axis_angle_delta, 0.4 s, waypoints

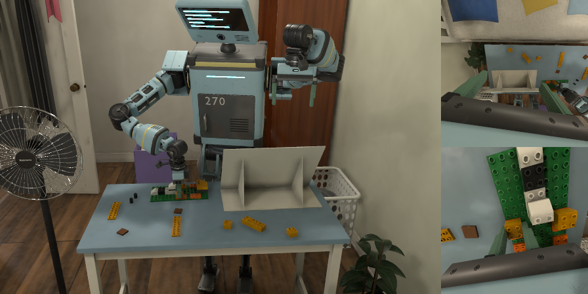R 343 -171 30, 0 0 -100, -97 -25 0, 31. L 530 281 512, 0 0 -100, 0 -100 0, 110. Base. Camera 1725 228 828, -92 -14 -38, -15 99 0

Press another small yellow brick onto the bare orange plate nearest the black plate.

right position: 0.0 0.0 0.0; rotation: 0.22 -0.97 -0.11 0.2; gripper: 4.1
left position: 0.0 0.0 0.0; rotation: 0.70 0.29 0.66 0.2
base: 0.0 0.0 0.0
